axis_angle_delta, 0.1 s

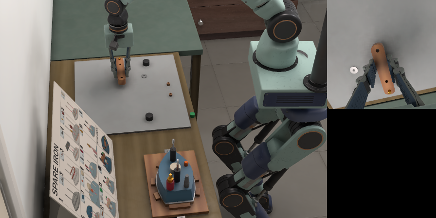R 554 -86 831, 0 0 -100, 99 12 0, 27. Base. Camera 419 1419 1988, -1 -75 -66, -100 1 1

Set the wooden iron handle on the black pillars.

position: -1.1 3.0 2.1; rotation: -0.93 -0.35 0.14 0.2; gripper: 1.5
base: 0.0 0.0 0.0
